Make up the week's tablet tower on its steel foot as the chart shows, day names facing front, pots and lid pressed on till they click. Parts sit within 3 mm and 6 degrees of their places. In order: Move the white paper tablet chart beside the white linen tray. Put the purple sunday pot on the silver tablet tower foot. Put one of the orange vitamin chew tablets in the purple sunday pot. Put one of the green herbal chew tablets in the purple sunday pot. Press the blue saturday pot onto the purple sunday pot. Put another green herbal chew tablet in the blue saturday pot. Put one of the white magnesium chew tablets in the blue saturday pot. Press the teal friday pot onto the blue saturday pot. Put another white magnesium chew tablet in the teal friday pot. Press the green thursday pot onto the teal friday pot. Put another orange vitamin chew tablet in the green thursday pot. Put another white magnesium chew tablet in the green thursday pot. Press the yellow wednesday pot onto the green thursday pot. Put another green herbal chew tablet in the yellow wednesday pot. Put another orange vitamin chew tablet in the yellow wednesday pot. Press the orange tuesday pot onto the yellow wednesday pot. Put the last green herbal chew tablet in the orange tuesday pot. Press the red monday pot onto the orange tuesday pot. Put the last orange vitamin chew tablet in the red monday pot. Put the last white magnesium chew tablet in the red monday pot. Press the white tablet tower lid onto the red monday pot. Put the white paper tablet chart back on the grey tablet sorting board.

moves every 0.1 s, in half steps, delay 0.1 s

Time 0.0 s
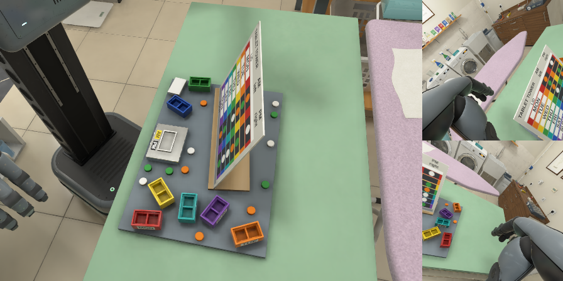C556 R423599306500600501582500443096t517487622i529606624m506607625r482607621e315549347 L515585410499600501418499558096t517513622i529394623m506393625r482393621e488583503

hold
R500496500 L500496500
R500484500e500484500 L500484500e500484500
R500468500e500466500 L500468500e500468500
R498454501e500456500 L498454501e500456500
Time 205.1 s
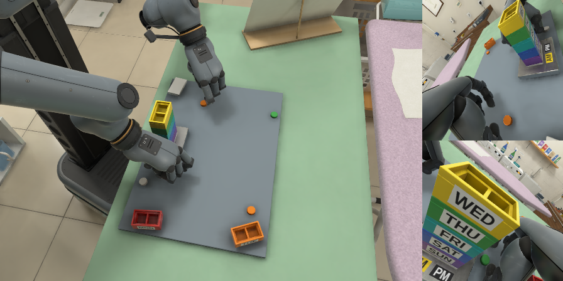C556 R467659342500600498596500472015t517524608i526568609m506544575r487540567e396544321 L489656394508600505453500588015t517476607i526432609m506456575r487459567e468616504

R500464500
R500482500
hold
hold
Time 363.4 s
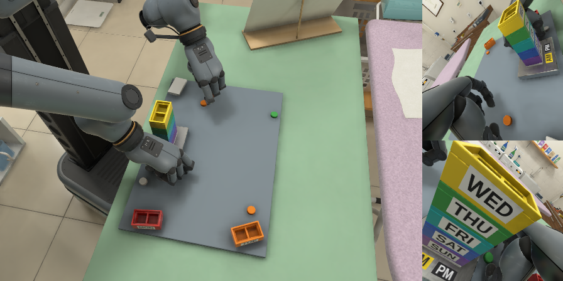C556 R467663342499600496596500471015t517524608i526568609m506544575r487540567e397547321 L489656394508600505453500588015t517476607i526432609m506456575r487459567e468616504

R500444500e482450506
R501462502503500501500e492464507
R501482502e498482504
R500496500e498494501
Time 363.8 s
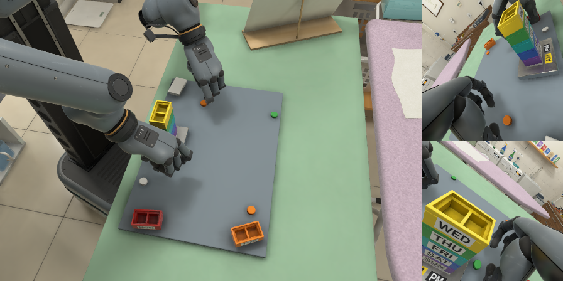C556 R467653342500600500596500472015t517524608i526568609m506544575r487540567e393537322 L488656394508600505453500588015t517476607i526432609m506456575r487459567e468616504

Re504500502
hold
hold
R500516500496500500500
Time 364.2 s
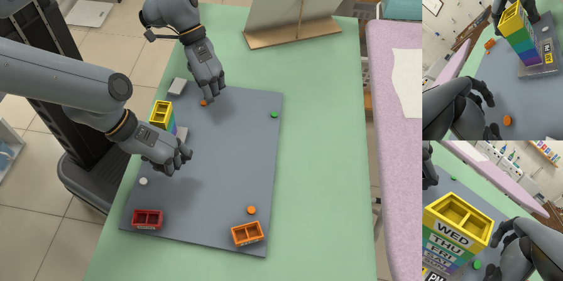C556 R467653342499600500596501471015t517524608i526568609m506544575r487540567e393537322 L488656394508600505453500588015t517476607i526432609m506456575r487459567e468616504

R501534502491500501500
R501550502489500502500
R500554500490500503500
R499542503494500501500
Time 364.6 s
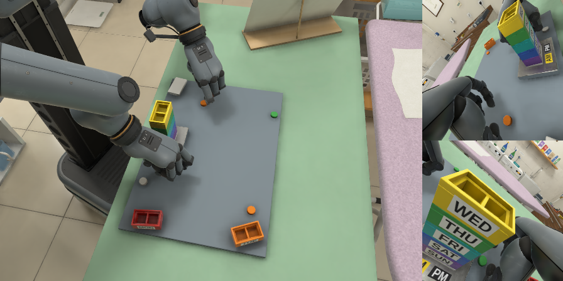C556 R467661342498600494596500471015t517524608i526568609m506544575r487540567e397542322 L488656394508600505453500588015t517476607i526432609m506456575r487459567e468616504

R499528503496500500500
R500518500
R499514498
hold
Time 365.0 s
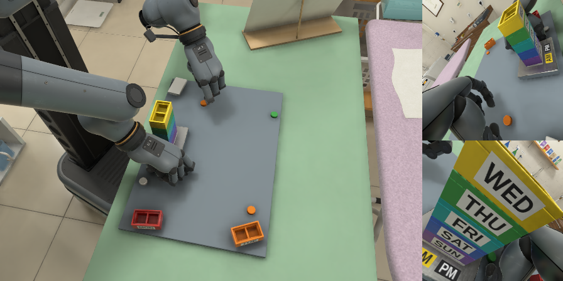C556 R467666342498600491596500472014t517524608i526567609m506544575r487540567e400548322 L488656394508600505453500588015t517476607i526432609m506456575r487459567e468616504

hold
hold
R497494499504500500500
R497476499511500498500i500501501
R499450498512500497500
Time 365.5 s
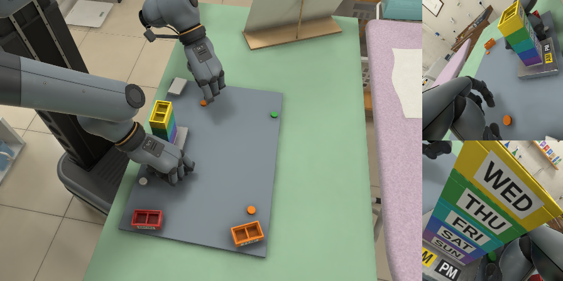C556 R467666342498600492596500472015t517524608i526568609m506544575r487540567e399548322 L488656394508600505453500588015t517476607i526432609m506456575r487459567e468616504

R500436500510500497500
R500446500
R500464500
R500482500
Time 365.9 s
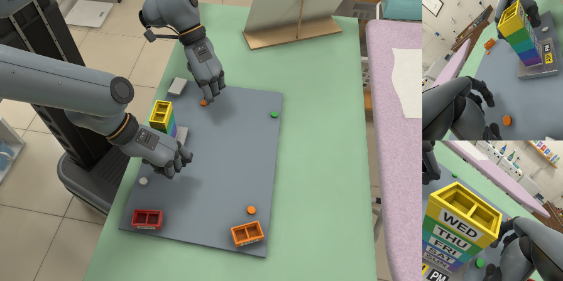C556 R467655342500600499596500472015t517524608i526568609m506544575r487540567e393539321 L488656394508600505453500588015t517476607i526432609m506456575r487459567e468616504

hold
hold
R500500500
R500502500
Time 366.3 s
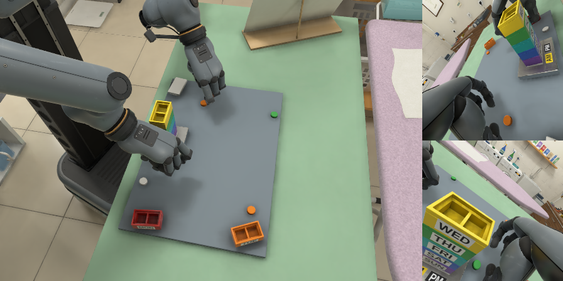C556 R467653342500600499596500471015t517524608i526568609m506544575r487540567e392537321 L488656394508600505453500588015t517476607i526432609m506456575r487459567e468616504

R501516502497500502500
R501534502493500504500e525520504
R501548502492500502500e530534503
R501554502492500502500e530540503
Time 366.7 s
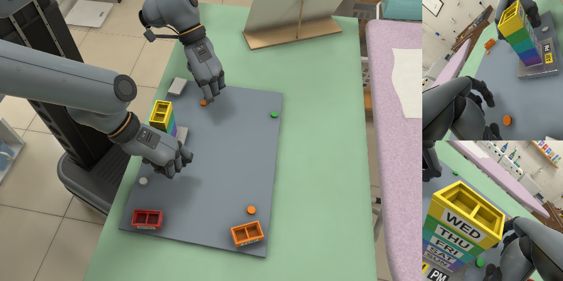C556 R467658342498600496596501472015t517524608i526568609m506544575r487540567e395540322 L488656394508600505453500588015t517476607i526432609m506456575r487459567e468616504

R500544500492500502500
R500528500
R498518501497500499500
R498514501
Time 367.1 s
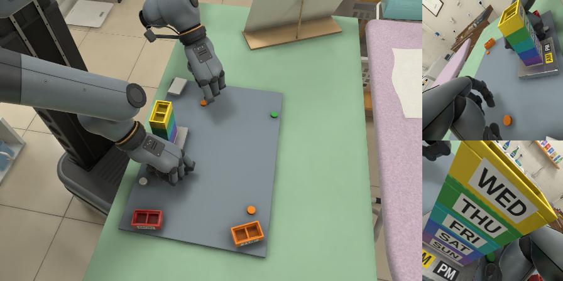C556 R467666342497600492596501472015t517524608i526568609m506544575r487540567e400546322 L488656394508600505453500588015t517476607i526432609m506456575r487459567e468616504

R498510501
hold
hold
R497494499504500500500
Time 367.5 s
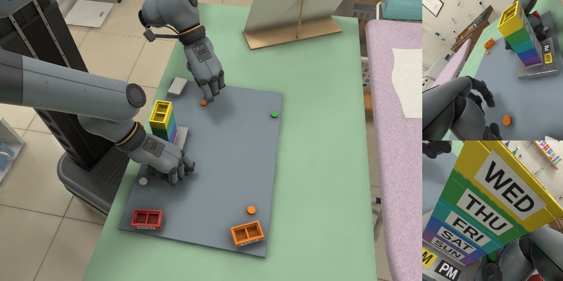C556 R467666342498600491596500471014t517525607i526568608m506544575r487540567e400548322 L488656394508600505453500588015t517476607i526432609m506456575r487459567e468616504

R497476499511500498500
R501450497512500497500
R499436498510500497500
R500446500
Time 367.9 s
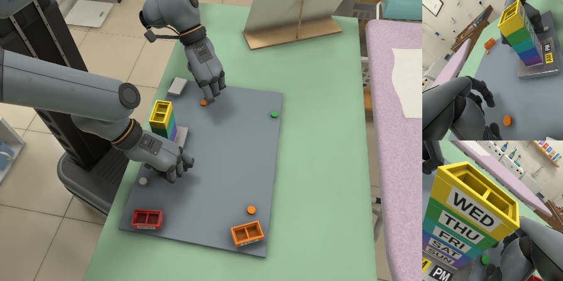C556 R467659342499600498596500471015t517524608i526569609m506544575r487540567e396543321 L489656394508600505453500588015t517476607i526432609m506456575r487459567e468616504

R500464500
R500482500
hold
hold
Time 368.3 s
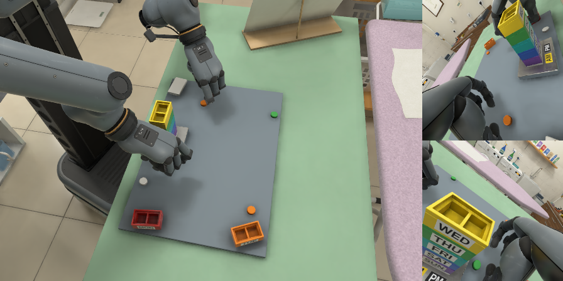C556 R467653342499600499596500471015t517524608i526569609m506544575r487540567e393537322 L488656394508600505453500588015t517476607i526432609m506456575r487459567e468616504

hold
R501516502498500501500
R501534502494500501500
R500550500490500503500
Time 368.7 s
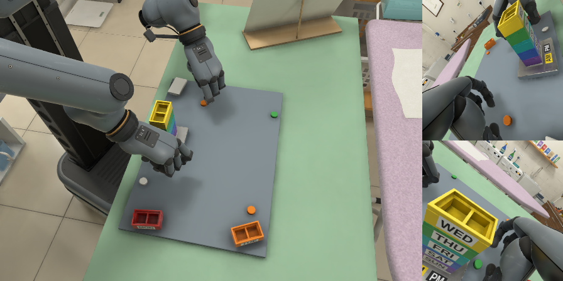C556 R467655343499600498596501471015t517524608i526569609m506544575r487540567e394538322 L488656394508600505453500588015t517476607i526432609m506456575r487459567e468616504

R500554500490500503500
R499542503491500501500
R498528501
R498518501
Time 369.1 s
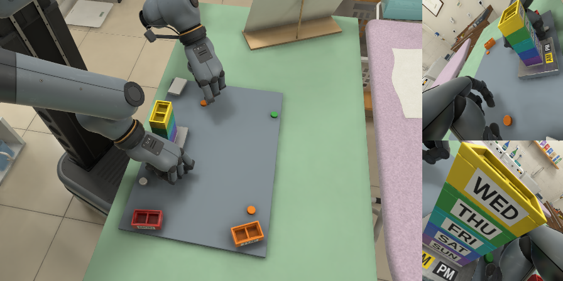C556 R467665343497600492596500472015t517524608i526569609m506544575r487540567e399546322 L489656394508600505453500588015t517476607i526432609m506456575r487459567e468616504

R500514500
hold
hold
hold
R497492499505500501500
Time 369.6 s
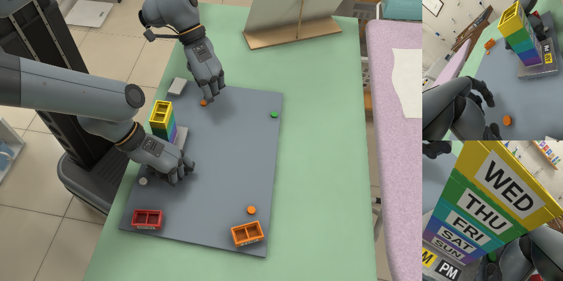C556 R467666343498600492596499471014t517525607i526568609m506544575r487540567e399548322 L488656394508600505453500588015t517476607i526432609m506456575r487459567e468616504

R497476499509500499500
R501452497510500497500
R500438500511500498500
R500444500
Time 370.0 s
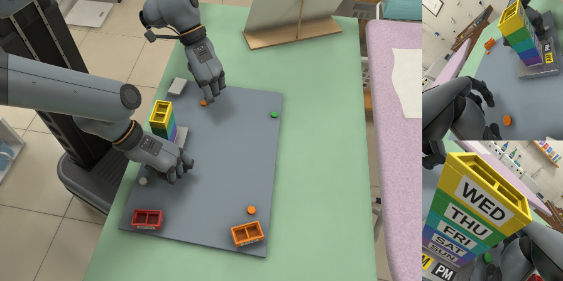C556 R467661342499600497596500471015t517524608i526568609m506544575r487540567e396544321 L489656394508600505453500588015t517476607i526432609m506456575r487459567e468616504

R500462500
R500482500
hold
hold
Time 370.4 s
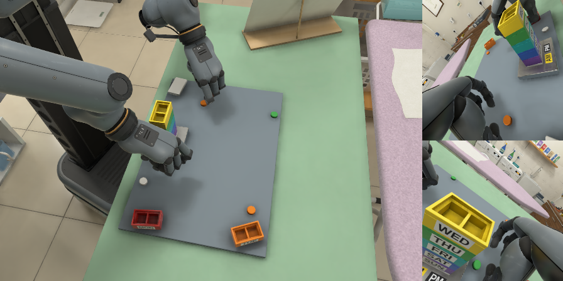C556 R467653342499600500596501471015t517524608i526568609m506544575r487540567e393537322 L488656394508600505453500588015t517476607i526432609m506456575r487459567e468616504

hold
R501516502497500499500
R501534502493500500500
R501550502489500502500
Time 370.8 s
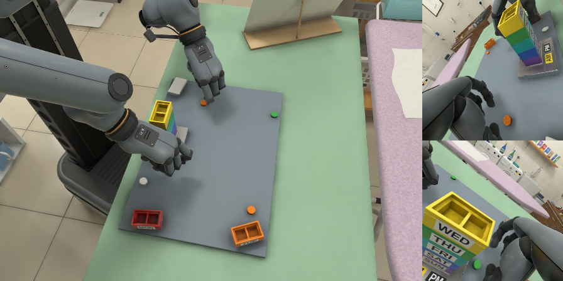C556 R467654343499600499596501471015t517524608i526568609m506544575r487540567e393538321 L488656394508600505453500588015t517476607i526432609m506456575r487459567e468616504

R501554502489500502500
R500544500494500501500
R500530500496500500500
R500520500
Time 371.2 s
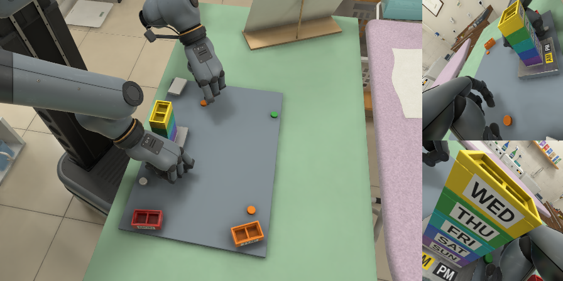C556 R467664343498600493596500471015t517524608i526568609m506544575r487540567e398547321 L489656394508600505453500588015t517476607i526432609m506456575r487459567e468616504

R498514501
hold
hold
hold
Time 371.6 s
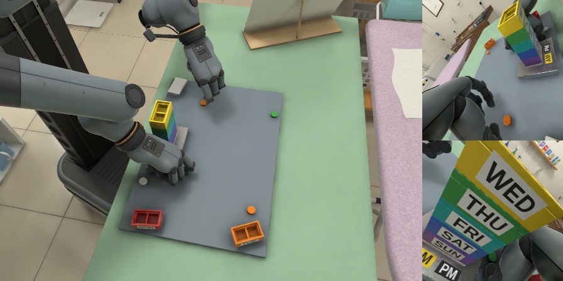C556 R467666343498600491596499471014t517525607i526568609m506544575r487540567e399549322 L488656395508600505453500588015t517476607i526432609m506456575r487459567e468616504

R497494499504500500500
R497476499511500498500
R501452497512500497500
R499438498511500498500
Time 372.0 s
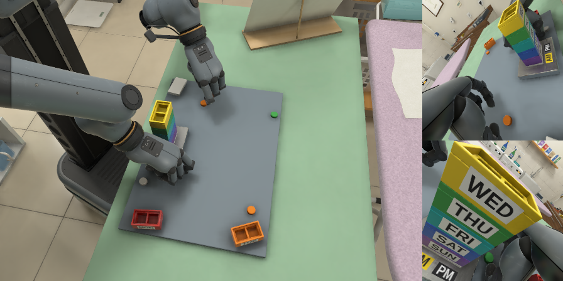C556 R467663343499600496596500471015t517524608i526569609m506544575r487540567e397547321 L489656394508600505453500588015t517476607i526432609m506456575r487459567e468616504

R500444500e485450506
R501462502
R501482502
R500496500
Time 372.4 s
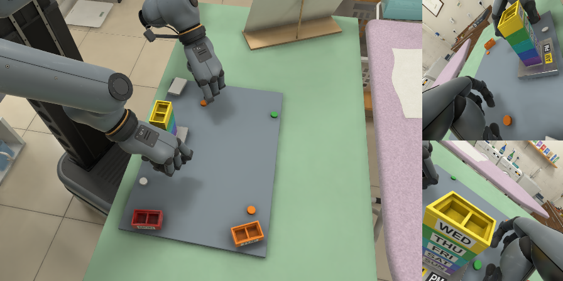C556 R467653343500600499596500471015t517524608i526569609m506544575r487540567e393538322 L488656395508600505453500588015t517476607i526432609m506456575r487459567e468616504

hold
hold
R498516501498500501500
R498534501492500502500
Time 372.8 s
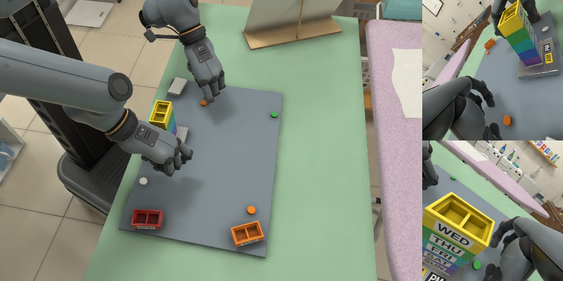C556 R467653342499600499596500471015t517524608i526569609m506544575r487540567e393537322 L488656394508600505453500588015t517476607i526432609m506456575r487459567e468616504

R500548500489500502500
R500554500489500502500
R500544500
R498528501496500500500
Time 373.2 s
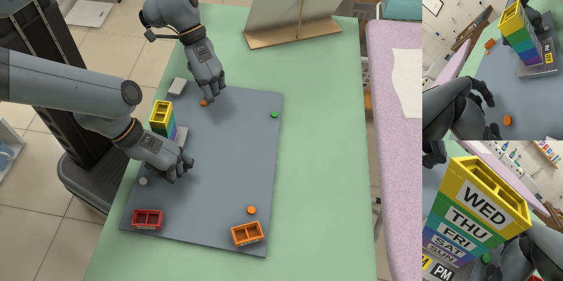C556 R467664342497600493596501471015t517524608i526569609m506544575r487540567e397545322 L489656394508600505453500588015t517476607i526432609m506456575r487459567e468616504

R498518501
R498514501
R498510501
hold
